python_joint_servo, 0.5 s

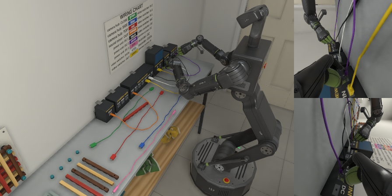R joints 33 25 11 68 70 -75 -131, 631 -347 891, 82 3 -57, -3 100 0, 0, tips 15 37 124, 16 59 126, 7 45 63, -10 43 56, -22 42 51. L joints 51 6 -60 72 34 -35 -54, 632 -98 893, 82 -4 -57, 4 100 0, 0, tips 16 -36 124, 17 -57 126, 7 -45 63, -10 -43 55, -22 -42 51. Torso joints 430. Base. Camera -124 1411 1911, 41 -67 -62, -86 -51 -1
right.servo_j([0.569, 0.430, 0.194, 1.186, 1.225, -1.306, -2.282])
right.gripper.move(0.000)
right.move_thumb(0.015, 0.037, 0.124)
right.move_index(0.016, 0.059, 0.126)
right.move_middle(0.007, 0.045, 0.063)
right.move_ring(-0.010, 0.043, 0.056)
right.move_little(-0.022, 0.042, 0.051)
left.servo_j([0.892, 0.112, -1.047, 1.261, 0.598, -0.608, -0.950])
left.gripper.move(0.000)
left.move_thumb(0.016, -0.036, 0.124)
left.move_index(0.017, -0.057, 0.126)
left.move_middle(0.007, -0.045, 0.063)
left.move_ring(-0.010, -0.043, 0.055)
left.move_little(-0.022, -0.042, 0.051)
torso.move(0.430)
base.move(0.000, 0.000, 0.000)

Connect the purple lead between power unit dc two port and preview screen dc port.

right.servo_j([0.598, 0.429, 0.186, 1.142, 1.225, -1.302, -2.297])
right.move_thumb(0.016, 0.050, 0.120)
right.move_index(0.018, 0.046, 0.121)
right.move_ring(-0.010, 0.043, 0.055)
left.servo_j([0.904, 0.108, -1.054, 1.226, 0.623, -0.578, -0.975])
left.move_thumb(0.017, -0.050, 0.119)
left.move_index(0.019, -0.039, 0.120)
left.move_little(-0.021, -0.042, 0.051)
